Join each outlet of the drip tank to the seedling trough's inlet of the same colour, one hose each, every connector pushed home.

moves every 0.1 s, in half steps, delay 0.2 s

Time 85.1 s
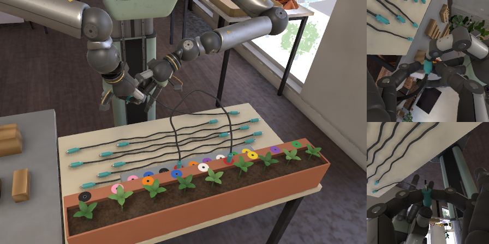C541 R465637437516587546405500532006t500486628i523578645m500510630r477582644e385553425 L468633440429542444485413454019t500520645i523398630m500483647r477397629e588595514

Lt500496500m500505500
Lt500496500m500506500
Lt500498500m500501499
Lt500494498i500500499m500510496r500502502
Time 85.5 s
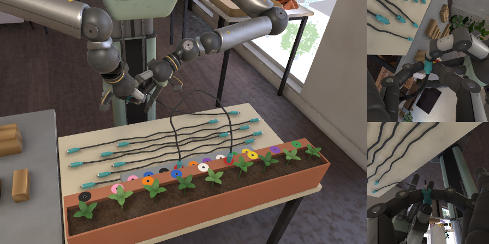C541 R465637437516587546405500532007t500486628i523578645m500510630r477582644e385553425 L468633440429542444485413454012t500517645i523398630m500487647r477397629e588595514

Lt500488495i500503503m500520491r500506505
Lt500483493i500506505m500526487
Lt500484493i500507506r500506505
Li500507505r500506505
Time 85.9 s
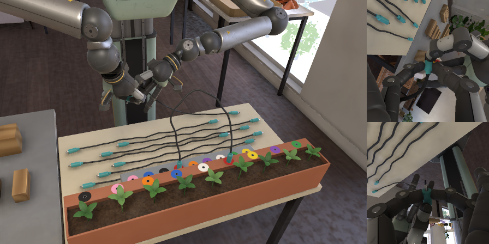C541 R465637437516587546405500532006t500486628i523578645m500510630r477582644e385553425 L468633440429542444485413454008t500515645i523402633m500489646r477401632e588595514

Li500506504r500506505
Li500504503r500507505
hold
hold
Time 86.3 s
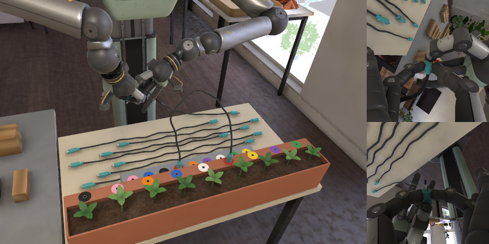C541 R465637437516587546405500532006t500486628i523578645m500510630r477582644e385553425 L468633440429542444485413454007t500514645i523412640m500489646r477406637e588595514

Lt500485493m500523488r500502501
Lt500491496i500496497m500515493r500496498
L499498502t500499499i500496497m500502498r500490492
Lt500503500i500489492m500495500r500489492
Lt500504500i500489491m500494500r500490492
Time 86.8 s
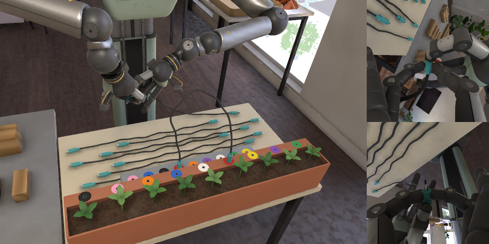C541 R465637437516587546405500532007t500486628i523578645m500510630r477582644e385553425 L468633440429542444485413454008t500515645i523410639m500489647r477410639e588595514

Lm500495500r500494495
Li500493494
Lt500501500i500493494m500499500r500498498
Li500496496
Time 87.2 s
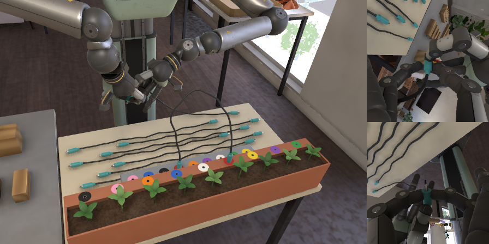C541 R465637437516587546405500532006t500486628i523578645m500510630r477582644e385553425 L468633440429542444485413454017t500518645i523402633m500483646r477399631e588595514

Li500497497m500501500
hold
Lt500498500m500502500r500498498
Lt500496500m500505500
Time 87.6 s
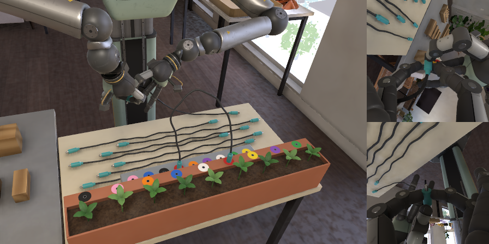C541 R465637437516587547405500532006t500486628i523578645m500510630r477582644e385553425 L468633440429542444485413454018t500519645i523398630m500483646r477399631e588595514

hold
L497498501t500496500m500505500
Lt500501500m500502500
Lt500495498i500501501m500508497r500498498
Lt500489496i500505505m500517493r500501501
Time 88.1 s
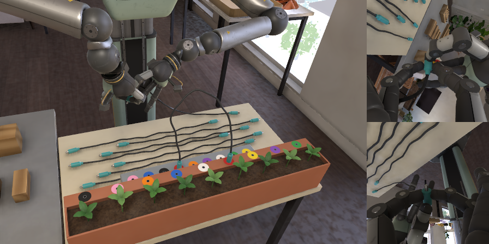C541 R465637437516587546405500532006t500486628i523578645m500510630r477582644e385553425 L468633440429542444485413454011t500516645i523397629m500487647r477400632e588595514

Lt500484493i500506505m500525488r500504503
Li500506505r500507505
Li500506505r500507505
Li500506505r500507505
